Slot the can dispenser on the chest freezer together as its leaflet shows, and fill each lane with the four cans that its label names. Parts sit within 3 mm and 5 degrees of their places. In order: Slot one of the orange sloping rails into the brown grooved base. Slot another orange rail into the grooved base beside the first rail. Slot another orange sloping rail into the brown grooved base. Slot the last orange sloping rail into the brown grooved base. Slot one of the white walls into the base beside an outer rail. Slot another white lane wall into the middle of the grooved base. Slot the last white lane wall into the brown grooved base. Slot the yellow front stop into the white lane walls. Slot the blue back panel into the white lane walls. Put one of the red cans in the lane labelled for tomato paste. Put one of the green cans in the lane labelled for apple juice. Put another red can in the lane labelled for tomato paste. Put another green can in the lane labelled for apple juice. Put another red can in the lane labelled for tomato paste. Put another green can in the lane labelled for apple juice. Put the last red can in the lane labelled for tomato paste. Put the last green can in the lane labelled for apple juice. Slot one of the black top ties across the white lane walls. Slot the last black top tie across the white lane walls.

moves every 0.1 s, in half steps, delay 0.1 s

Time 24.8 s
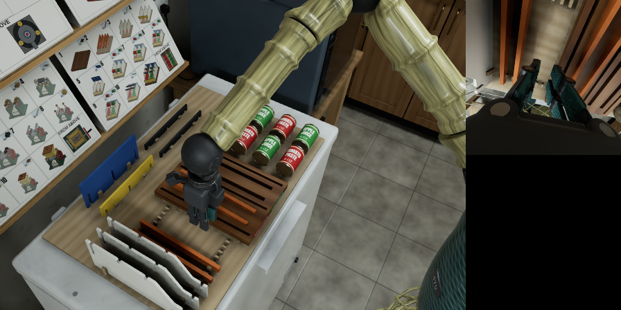C549 R490733400500600499552501585023e571616470

R484500436500500500500e468500451
R490500457e479502465
R495500473500500500500e488502480
R497498486e494502491
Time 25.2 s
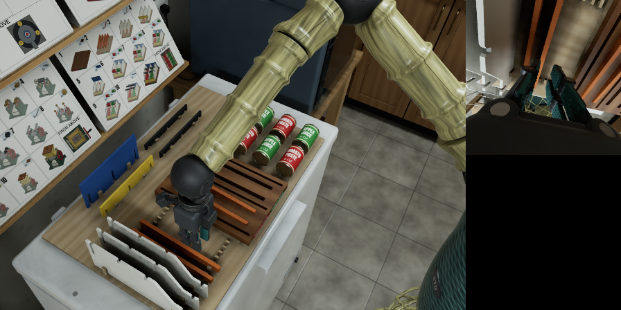C549 R486733388500600500552500585023e564616459

Re498500498
R500500500
hold
hold
hold
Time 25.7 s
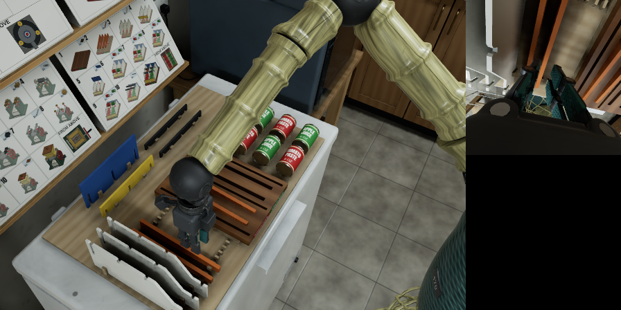C549 R486733387500600500552500585023e563616458

R483512509
R467526521
R454542527e474538503
R452548528e472544503
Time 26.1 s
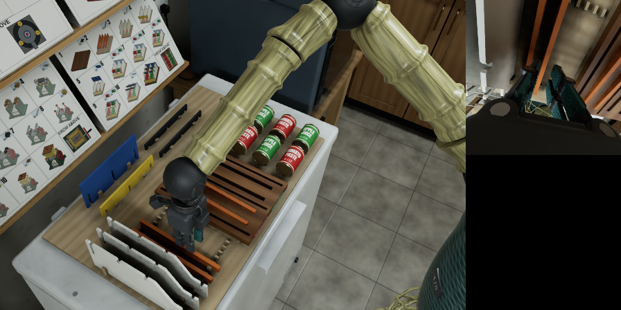C549 R481737389500600500552500585023e561618458

R469548518e476536501
R487542507e483522497
R498526500e489512496
R500512500
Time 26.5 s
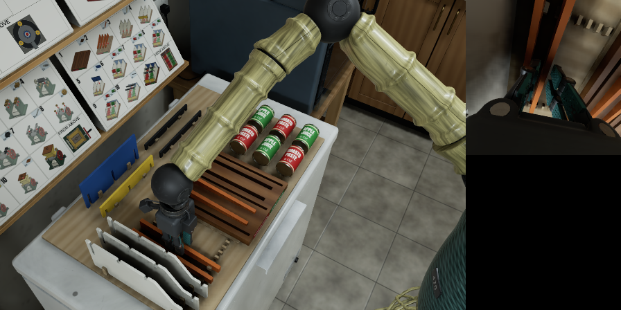C549 R475746393501600499552500585023e555626458

R500504500
hold
R502500500
R502498500500500500478
